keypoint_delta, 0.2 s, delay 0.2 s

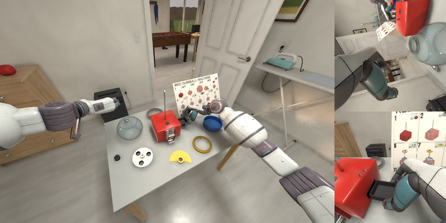R 125 581 565, -54 81 -21, -35 1 94, 33, tips 21 22 153, 21 95 154, 9 56 79. L -325 374 493, -32 44 84, -93 2 -37, 34, tips 21 -21 153, 22 -95 155, 9 -54 93. Base. Head 0 41. Camera 1378, 0 66 75, 100 0 0

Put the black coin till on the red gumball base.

R491500498496501511507502482t501521496i502480497m500500500 L500500500495500498504500502t500500500i500501500m500500500 B500500500 E500500
